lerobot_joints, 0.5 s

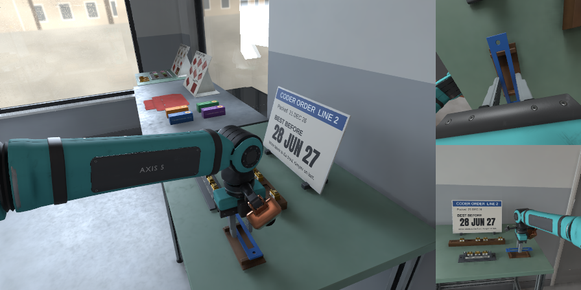R joints -22 -18 122 0 76 105, 437 152 49, 1 0 -100, 99 12 1, 31. Camera 316 -306 524, 15 88 -45, 98 -21 -7
{"j1.pos": -22.1, "j2.pos": -18.0, "j3.pos": 121.7, "j4.pos": -0.2, "j5.pos": 75.9, "j6.pos": 105.4, "grip.pos": 28}

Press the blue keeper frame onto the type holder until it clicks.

{"j1.pos": -35.9, "j2.pos": -13.9, "j3.pos": 116.6, "j4.pos": -0.2, "j5.pos": 77.1, "j6.pos": 119.2, "grip.pos": 0}
